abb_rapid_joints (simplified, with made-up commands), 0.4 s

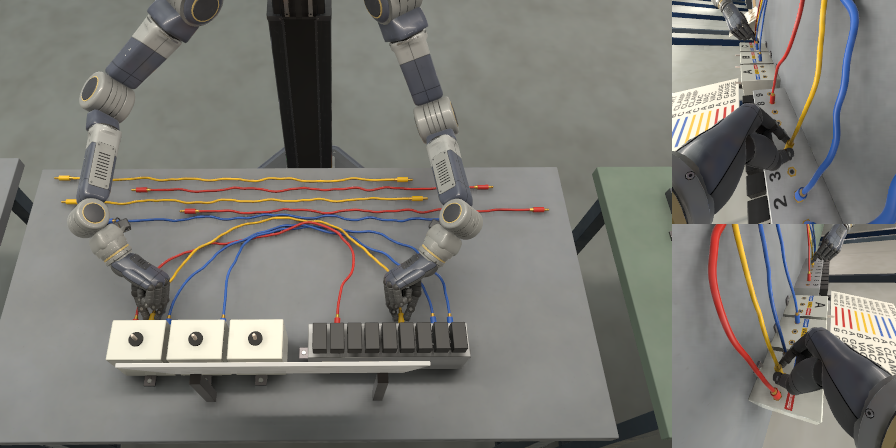R joints 52 58 -71 56 104 -48 -125, 672 -299 55, 74 -3 -67, 7 100 3, 1, tips 16 35 125, 16 58 126, 6 45 66, -10 42 59, -22 41 53. L joints 34 42 -34 61 70 -60 -119, 676 225 55, 75 0 -66, -3 100 -3, 0, tips 14 -36 125, 17 -58 127, 7 -44 65, -10 -42 58, -22 -40 53. Torso joints 607. Base. Camera 1076 81 1202, -47 1 -88, 1 100 0
T_ROB_R: MoveAbsJ [52.1,57.9,-71.0,55.6,104.5,-48.4,-125.1], v10, fine, tool0;
T_ROB_R: g_MoveTo 1.2;
T_ROB_R: Set_thumb [15.9,35.1,124.8];
T_ROB_R: Set_index [15.9,57.8,125.7];
T_ROB_R: Set_middle [6.1,44.8,65.5];
T_ROB_R: Set_ring [-10.0,41.7,58.9];
T_ROB_R: Set_little [-21.6,40.9,53.4];
T_ROB_L: MoveAbsJ [33.9,42.2,-34.0,61.2,70.3,-60.0,-119.3], v10, fine, tool0;
T_ROB_L: g_MoveTo 0.3;
T_ROB_L: Set_thumb [14.2,-36.0,124.6];
T_ROB_L: Set_index [16.6,-58.4,126.8];
T_ROB_L: Set_middle [6.6,-44.3,65.4];
T_ROB_L: Set_ring [-9.7,-42.0,58.2];
T_ROB_L: Set_little [-21.9,-40.4,53.0];
Set_torso [607.0];
Set_base [0.0,0.0,0.0];

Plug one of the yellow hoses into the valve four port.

T_ROB_R: MoveAbsJ [49.2,60.3,-70.1,51.4,105.7,-51.2,-125.1], v50, fine, tool0;
T_ROB_R: g_MoveTo 0.0;
T_ROB_R: Set_thumb [15.3,48.4,120.6];
T_ROB_R: Set_index [17.8,43.7,121.8];
T_ROB_R: Set_middle [6.1,44.8,63.5];
T_ROB_R: Set_ring [-10.0,42.7,56.9];
T_ROB_R: Set_little [-21.7,41.9,51.2];
T_ROB_L: MoveAbsJ [32.5,45.1,-33.8,57.8,71.1,-61.4,-118.3], v40, fine, tool0;
T_ROB_L: g_MoveTo 0.0;
T_ROB_L: Set_thumb [14.7,-47.9,120.6];
T_ROB_L: Set_index [17.7,-45.1,121.6];
T_ROB_L: Set_middle [6.6,-45.3,63.4];
T_ROB_L: Set_ring [-10.6,-43.0,56.2];
T_ROB_L: Set_little [-20.9,-41.4,52.0];
Set_base [-0.1,0.0,0.0];
